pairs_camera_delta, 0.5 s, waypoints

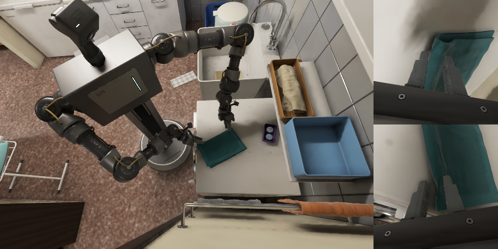R 88 100 1054, 84 28 46, 29 48 -83, 24. L 255 20 1067, 24 80 55, 29 48 -83, 24. Base. Camera 1042, -12 -39 -91

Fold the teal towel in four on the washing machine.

R: position x=-10 y=-20 z=+8 | L: position x=-10 y=-20 z=+8 rotation rx=+0.0 ry=+0.0 rz=+0.0 | base forward=+0 left=+0 turn_left=+0.0
